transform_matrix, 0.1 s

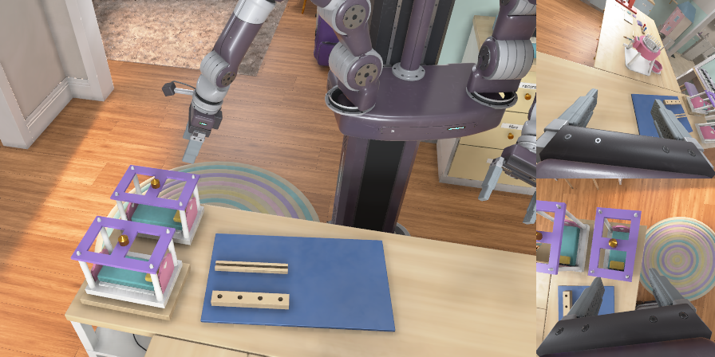R 171 -596 244, 2 -38 -92, -100 -2 -1, 79. L 450 69 268, 67 -52 -53, -41 -85 32, 94. Base. Camera 1100 -484 1007, -72 6 -69, 8 100 0
right matrix: 0.014 -1.000 0.021 0.171 -0.925 -0.021 -0.381 -0.596 0.381 -0.014 -0.925 0.244; gripper: 0.079
left matrix: 0.623 -0.408 0.667 0.450 0.000 -0.854 -0.521 0.069 0.782 0.325 -0.532 0.268; gripper: 0.094
base: 0.000 0.000 0.000

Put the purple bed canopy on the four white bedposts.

done
